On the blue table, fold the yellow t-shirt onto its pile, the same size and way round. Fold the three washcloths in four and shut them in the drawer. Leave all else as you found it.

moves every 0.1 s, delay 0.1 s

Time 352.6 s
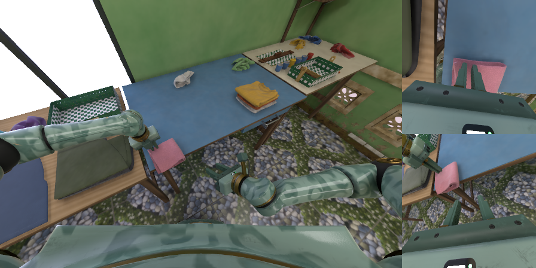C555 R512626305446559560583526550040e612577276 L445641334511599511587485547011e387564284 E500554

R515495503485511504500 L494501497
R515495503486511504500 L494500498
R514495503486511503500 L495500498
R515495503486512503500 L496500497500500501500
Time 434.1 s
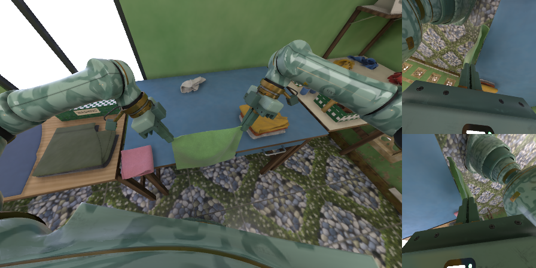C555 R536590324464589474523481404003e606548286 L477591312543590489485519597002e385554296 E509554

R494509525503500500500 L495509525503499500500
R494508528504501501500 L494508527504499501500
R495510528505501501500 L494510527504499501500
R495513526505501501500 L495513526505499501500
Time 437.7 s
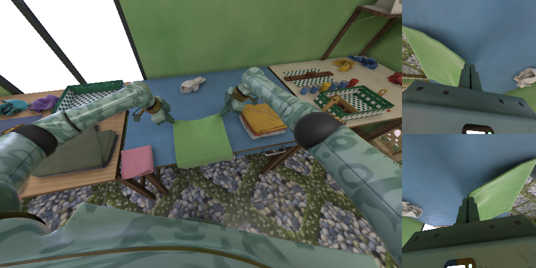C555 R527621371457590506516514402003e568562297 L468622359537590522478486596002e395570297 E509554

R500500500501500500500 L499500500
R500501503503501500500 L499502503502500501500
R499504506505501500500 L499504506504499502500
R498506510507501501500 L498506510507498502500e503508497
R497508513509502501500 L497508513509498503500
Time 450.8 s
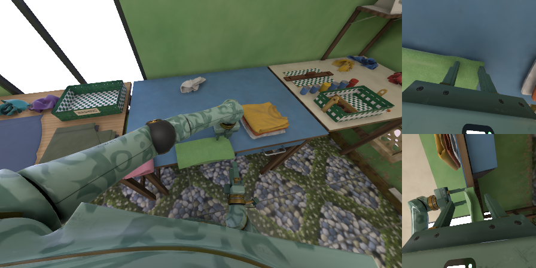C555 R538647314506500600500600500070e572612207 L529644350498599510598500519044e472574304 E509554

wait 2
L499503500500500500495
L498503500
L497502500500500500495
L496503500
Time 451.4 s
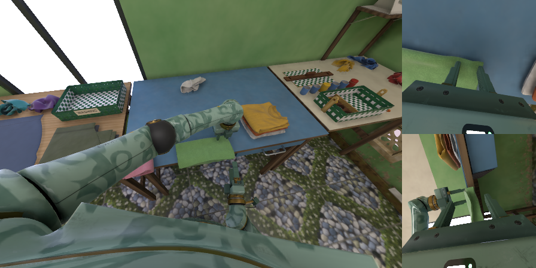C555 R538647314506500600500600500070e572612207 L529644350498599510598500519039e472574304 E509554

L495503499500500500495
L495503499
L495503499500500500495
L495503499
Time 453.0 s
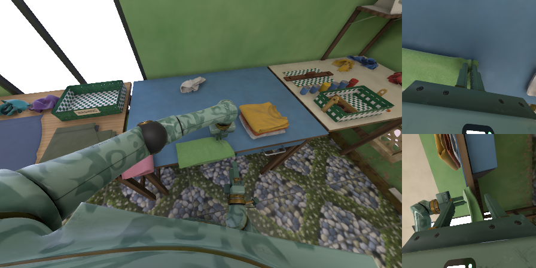C555 R538647314506500600500600500070e572612207 L524644349499599510598499519008e465577305 E509554

hold
hold
L498504499
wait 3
R497498517500500500488
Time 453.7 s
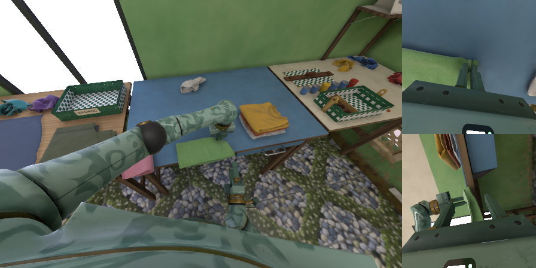C555 R538647314506500600500600500070e572612207 L524644349499599510598499519008e464577305 E509554

R494497533500500500484
R495498532
R497499522500500500490
R499497511
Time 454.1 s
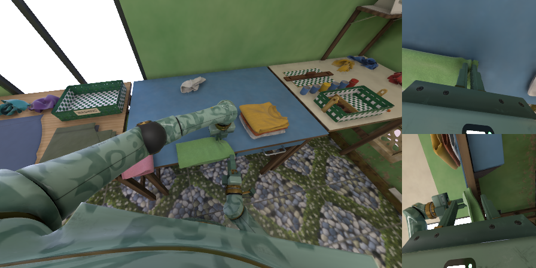C555 R537647325506500600500600500054e569613215 L524644349499599510598499519008e464577305 E509554

R500495505500500500488
R500495501
R499495500500500500488
R499495500
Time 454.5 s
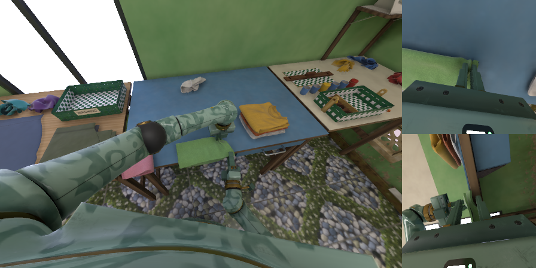C555 R537645328506500600500600500032e568614217 L524644349498599510598500519008e464577305 E509554

R500497500500500500490
R500500500
R500502500500500500495
R500502500500500500495
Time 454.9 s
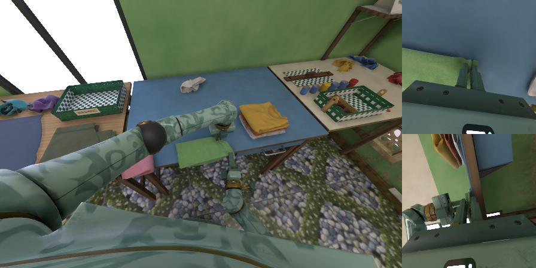C555 R536644328506500600500600500011e568613216 L524644349498599510598500519008e464577305 E509554

R500502500
hold
hold
R500500500500500500490
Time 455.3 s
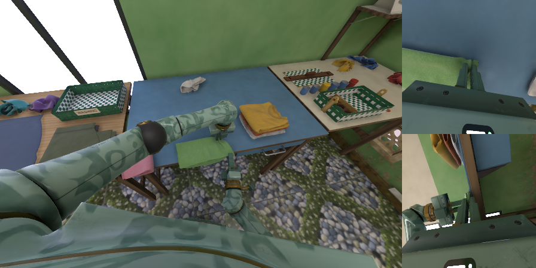C555 R537645328506500600500600500005e568614217 L524644349498599510598500519008e464577305 E509554

hold
hold
hold
R498496500501500496500 L497500499499500500500
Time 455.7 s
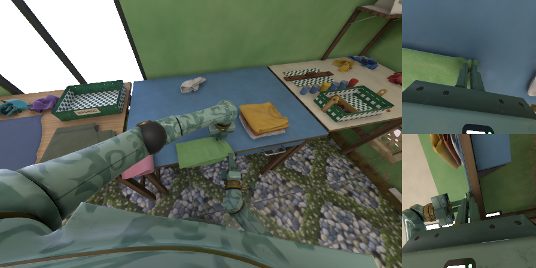C555 R537645328506500600500600500005e568614217 L524644349498599510598500519008e464577305 E509554

R496491500502499492500 L495496499498500499500
R494486499502499488500 L494492499497500498500
R493482498503500484500 L494488498497500497500
R492481498504501482500 L494486498498500497500
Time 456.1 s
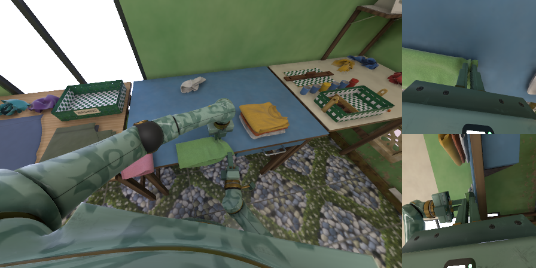C555 R535641327505498600511599502005e568613216 L522643348500600508598498519008e461577306 E509554

R491483498505500482500 L494487498499500497500
R490485498505500482500 L493489499499501497500
R490485498504500482500 L493490498500501497500
R490485497504500482500 L492490498500500498500
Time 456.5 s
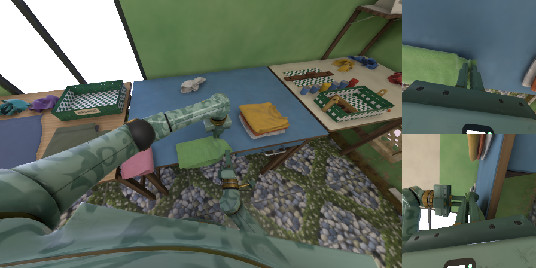C555 R531634327504490599537592507005e567613215 L520637348505600506598494519008e454578308 E509554

R489486497504499482500e496500497 L492490498500500498500
R488487498504499482500 L492491498500500497500
R488488498504500482500 L491492497500500497500
R488489497504500482500 L491493497500500498500
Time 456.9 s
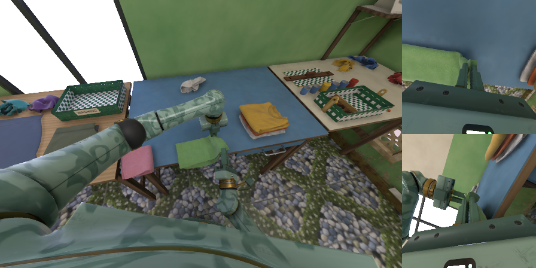C555 R526628326500485599561578512005e565613214 L516633347509599507598490519008e448578308 E509554

R489490497504500482500 L492493498501500498500
R488491497505500482500 L492493498501500498500
R487491497505499482500 L491494498500500498500
R487492497504499482500 L491495498500500497500
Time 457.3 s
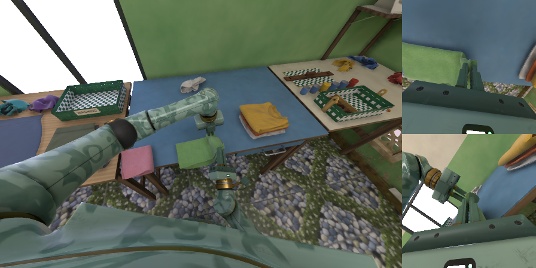C555 R521624325496480598580558516005e564614214 L512629346512599508597487519008e441579309 E509554

R488493498504500482500 L491495497
R487494497504500482500 L490495497500500498500
R486495497503500481500 L490496498500500497500
R485496496503499481500 L490497498500500497500
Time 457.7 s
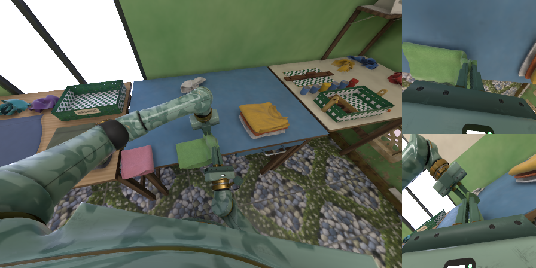C555 R515621324490476597593533518005e563614214 L508627345515598508597483519008e435579308 E509554

R484497496503499482500 L489498497500500497500
R485497496504500482500 L489498497
R485498496504500482500 L489498498501501498500
R485499496504499482500 L489498498501500497500
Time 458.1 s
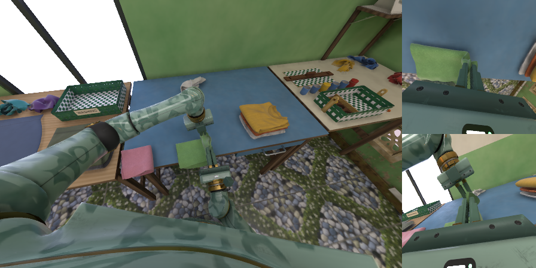C555 R509619322483476595598505519005e562614214 L503626344519598508596479519008e428580307 E509554

R485499496505499482500 L490499497500500497500
R485500496504500483500 L490501497500500497500
R485502496504500483500 L489501498501500497500
R485504496504499482500 L489502498501500497500
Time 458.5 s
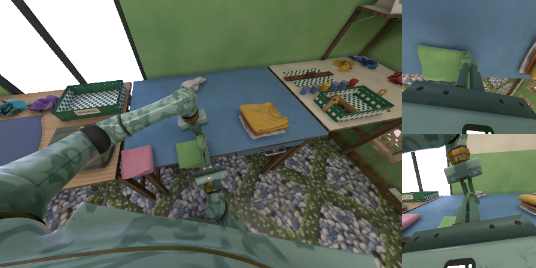C555 R502619321476476594596478519005e560614214 L499626343524597509595475518008e422581304 E509554

R486505496503499481500 L490503497
R486505496503500482500 L491503497500500498500
R486506496504500482500e491499497 L490503497500500497500
R487507496504500482500 L490504498500500497500
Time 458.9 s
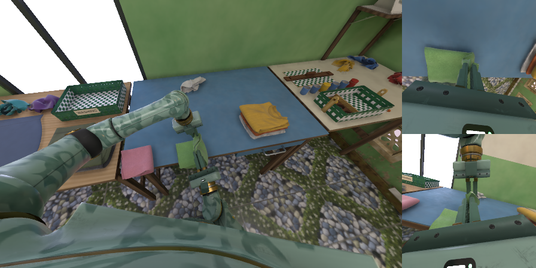C555 R496621319470479593586452517005e557614214 L494627342527596510594472518008e416582302 E509554

R488508496504499482500 L491505498501500497500
R488508496504499482500 L492506498501500497500
R488510497504500482500e497500502 L492506498500500497500
R488512496503500482500e496500502 L491507498501500497500
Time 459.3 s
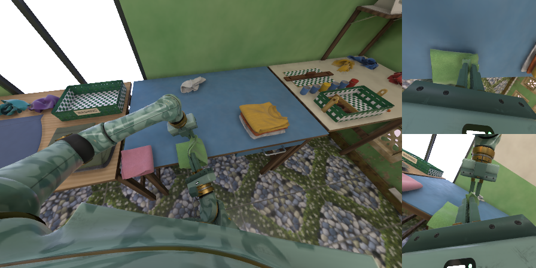C555 R490625318464482591569429514005e554613213 L490630342531594511593467518008e411583298 E509554

R488513496503500482500e497500502 L491508498501500497500
R489515496504500482500e497500504 L492510497501500497500
R489517496504499482500e495500503 L492511498501500496500
R489520496503499482500e493500503 L493512498501500496500
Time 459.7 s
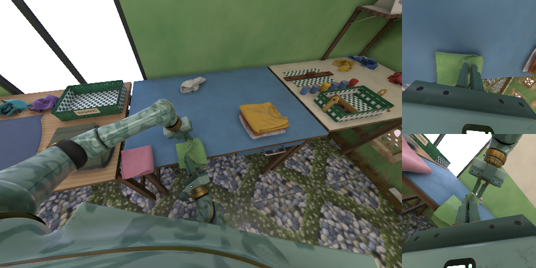C555 R485631316460488591548413509005e553613215 L486634341535593512591463517008e407585294 E509554

R490521496503500482500e495500506 L493514498501500496500
R492517496503500486500e498500507 L494512498501500496500
R495512497501500492500e499501505 L496507499
R498506499500500496500 L498503500
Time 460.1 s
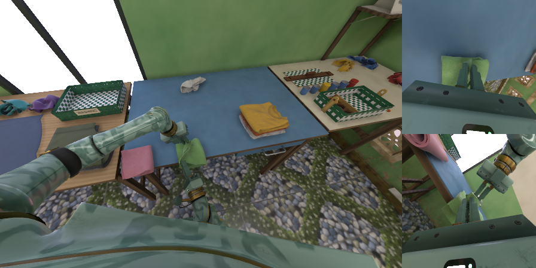C555 R481639315458493590525403504005e551613217 L483639340541590513589457516008e403587289 E509554

L500501500
hold
hold
L498502500499500505500
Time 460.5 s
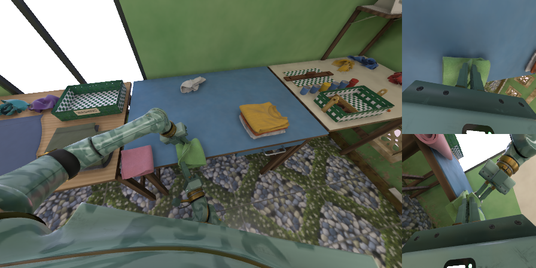C555 R480640315458495590521402504005e550614218 L483640340541590513589457516008e403587289 E509554

L496503499497500511508
L495503499497500515500
L493504498497500517514
L490502498497500518500
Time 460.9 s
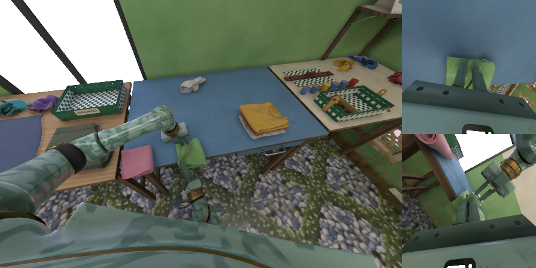C555 R480640315458495590522402504005e550614218 L481641340526596510595473518027e406586293 E509554

L488500498496500518506
L485499497496499518500
L483498496496499517500
L482498496497500516500
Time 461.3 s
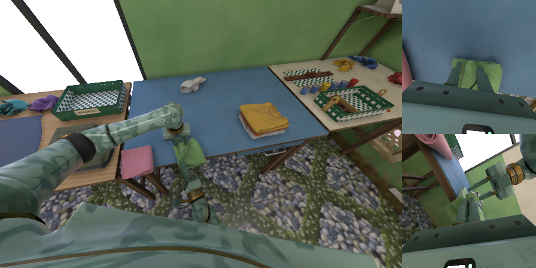C555 R480640315458495590522402504005e550614218 L475641339500600505598499519034e412583299 E509554

L481498496497500514500
L480499496498500511500
L479500496498500508503
L479500495
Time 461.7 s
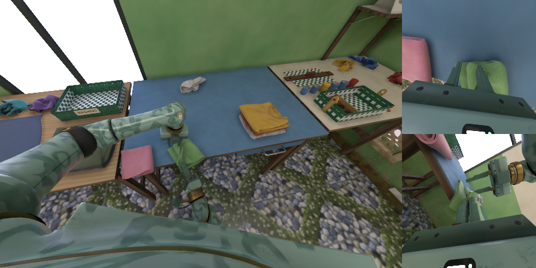C555 R480640315458495590522402504005e550614218 L467640337482598502597518519034e414579302 E509554

L480499495
L482495496500500498500
L485490496501500495500
L491481498502500491500
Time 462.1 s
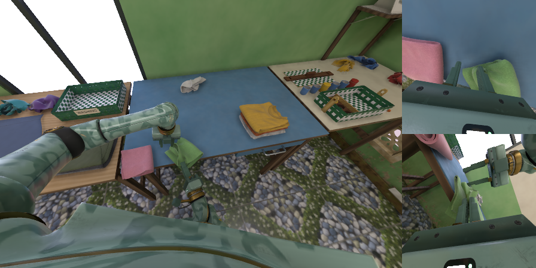C555 R480640315458495590522402504005e551614218 L459638336482598501597517519037e407577300 E509554

L497475499502500489500
L500482500501500493500
L500493500
hold
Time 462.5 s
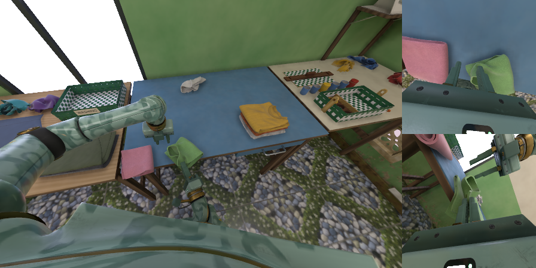C555 R480640315458495590522402504005e551614218 L458630335493600504598506519037e398574297 E509554

hold
hold
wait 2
R500499499499497499500
R501499498498494499500
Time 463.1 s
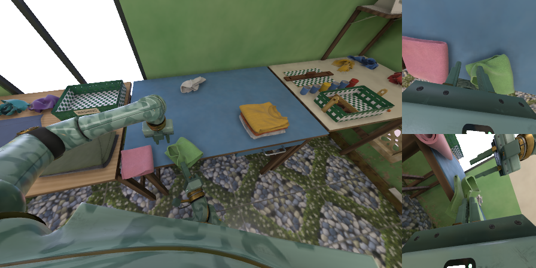C555 R480640315457495590521402505005e551614218 L458630335493600504598506519037e398573297 E509554

R502500497498491498500
R502500497498489498500
R502500498498488498500
R502500498498487499500
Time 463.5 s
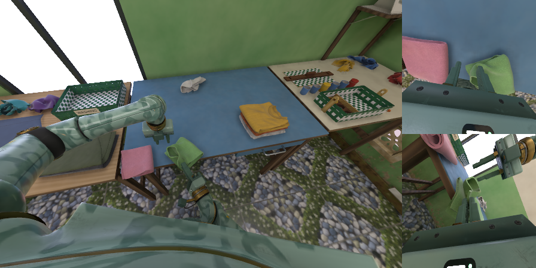C555 R481640314445499584518402511005e558614220 L458630335493600504598506519037e398573297 E509554

R502500497499487500500
R503500497500487500500
R503500497500487500500
R503500498501487501500
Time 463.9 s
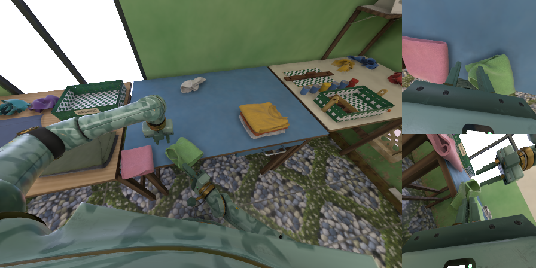C555 R482640313430500572515402515005e571613229 L458630335493600504598506519037e398573297 E509554

R502500498502487502500
R503500498502488503500
R503500498501491502500
R501500499501494501500
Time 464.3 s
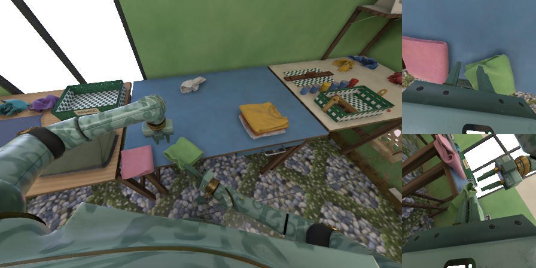C555 R483640312419496558516402515005e581609244 L458630335493600504598506519037e398573297 E509554

hold
hold
hold
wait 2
R502501498500498500500
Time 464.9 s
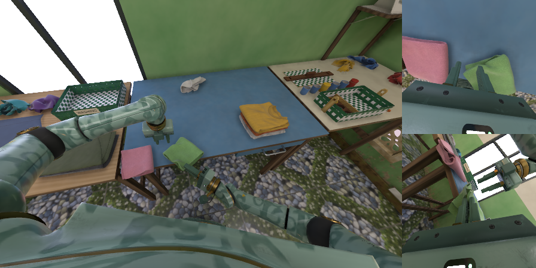C555 R483640312417495555516402515005e582607248 L458630335493600504598506519037e398573297 E509554

R503502497500497500500
R504503496500495500500
R504504495500494500500
R504503496499494500500
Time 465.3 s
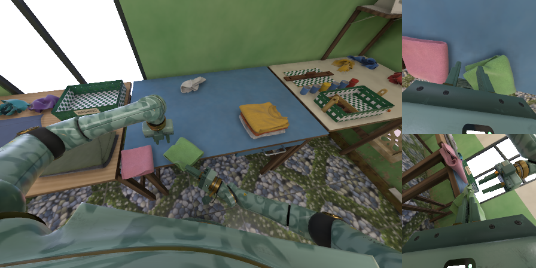C555 R484641311414494550515402515005e584606250 L458630335493600504598506519037e398573297 E509554

R503502498
R501501499500498500500
R500500499
hold
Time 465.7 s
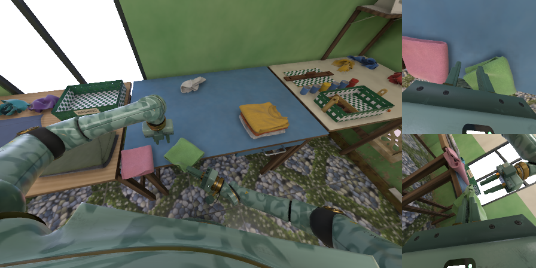C555 R485642310411494546515403516005e585604253 L458630335493600504598506519037e398573297 E509554

hold
hold
R500500500500500500515
R500500500500500500512
hold
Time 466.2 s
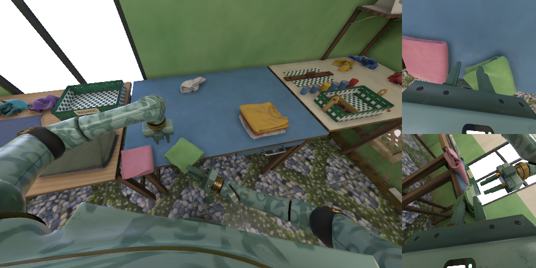C555 R485642310411494546515403516020e585604253 L458630335493600504598506519037e398573297 E509554

R500499499500500499497
R500499499500500499492
hold
R500500500500500500509
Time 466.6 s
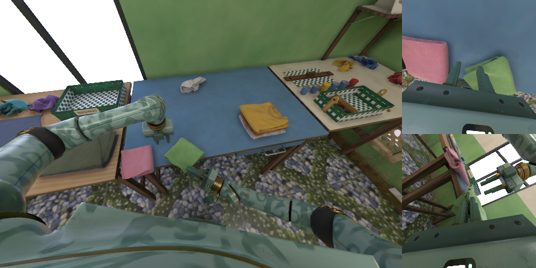C555 R485642310411495546514402517008e585604253 L458630335493600504598506519037e398573297 E509554

hold
hold
hold
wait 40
R500499500500500500510
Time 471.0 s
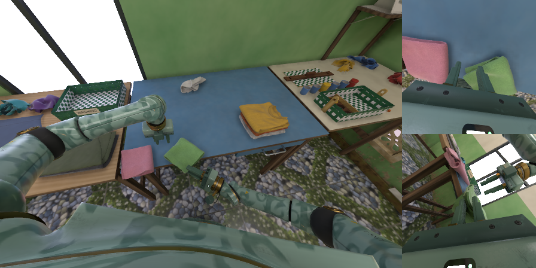C555 R485642310411495546514402517017e585604253 L458630335493600504598506519037e398573297 E509554

hold
R501499499500500500504
R507499496
R514499492500500501504
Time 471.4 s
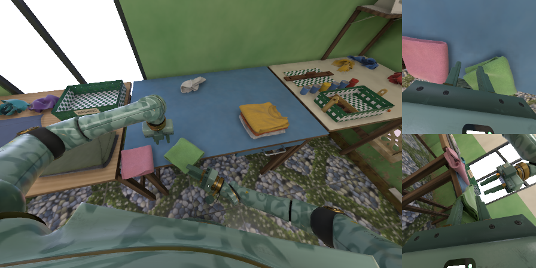C555 R485642310411495546514402517031e585604253 L458630335493600504598506519037e398573297 E509554

R522500488
R525501487
R516500492
R505500497
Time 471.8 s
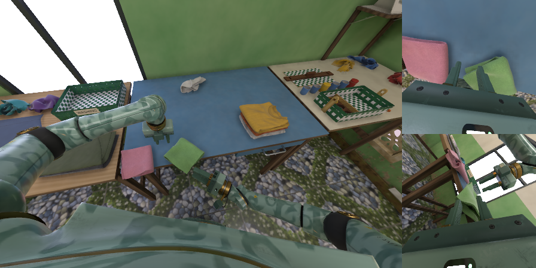C555 R494642305411494546515403517035e593602249 L458630335493600504598506519037e398573297 E509554

hold
hold
hold
R507500498502504499500
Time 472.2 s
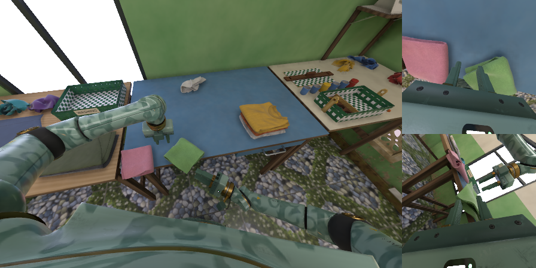C555 R495642304411494546515403517035e594602249 L458630335493600504598506519037e398573297 E509554

R516501496503508499505
R526503494505511499500
R533504494506514499500
R539506497505517498500
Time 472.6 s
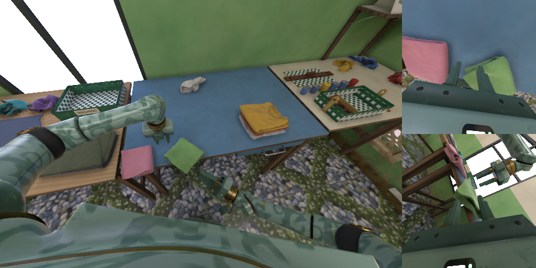C555 R502643303416493555515402511040e596603241 L458630335493600504598506519037e398573297 E509554

R543507501503517498500
R546508505501516497500
R547510508499516496500
R547511510499516496500
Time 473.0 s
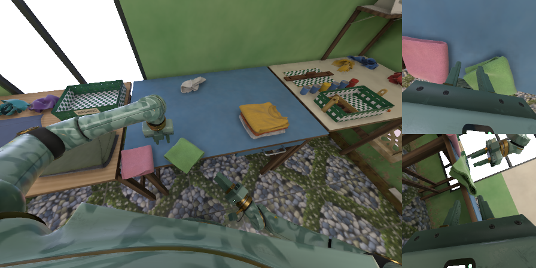C555 R520646303432493573513401503040e601603228 L458630335493600504598506519037e398573297 E509554

R546511510499516497500
R546511510499516497500
R546511510500516497500
R547512510500516497500
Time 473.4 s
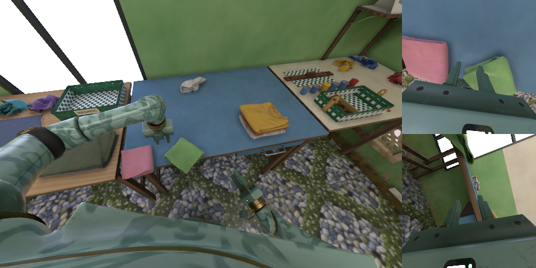C555 R541651307450498587508400502040e603601220 L458630335493600504598506519037e398573297 E509554

R547512510500516498507
R547510510500515498500
R546510510499515499500
R545510514499514499500
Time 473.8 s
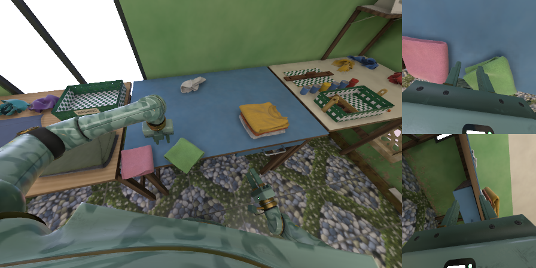C555 R562656311471499596504400500047e602601217 L458630335493600504598506519037e398573297 E509554

R544510517500514498500
R543509520500514498500
R542508522500513499500
R542508524500513499500
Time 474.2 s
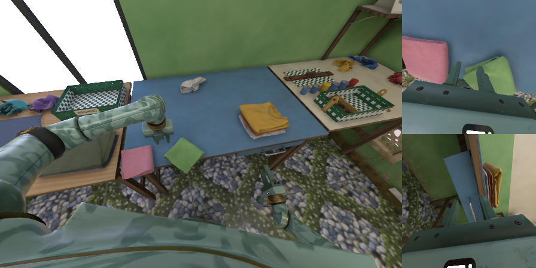C555 R581660318492500600502400500047e600603220 L458630335493600504598506519037e398573297 E509554

R539507524500512499500
R529506518500509499500
R518504511500506499500
R508501505
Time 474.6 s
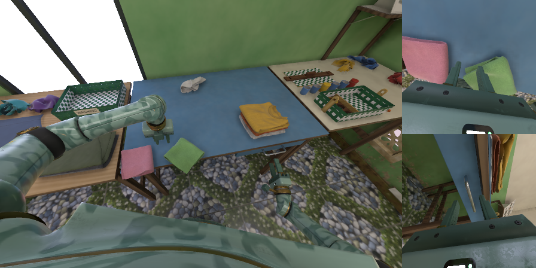C555 R598663327508499600500400499047e596605228 L458630335493600504598506519037e398573297 E509554

R502500502499501500500
hold
hold
R503498509
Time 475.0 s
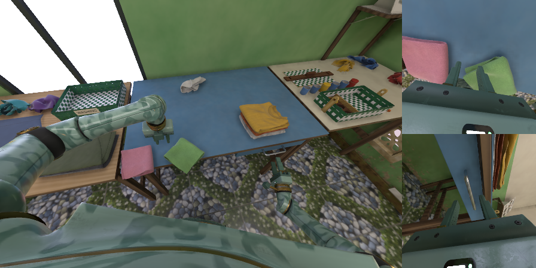C555 R600663329510500599500400500047e595606230 L458630335493600504598506519037e398573297 E509554

R505496520500500500496
R506497526
R506498526500500500490
R504499522
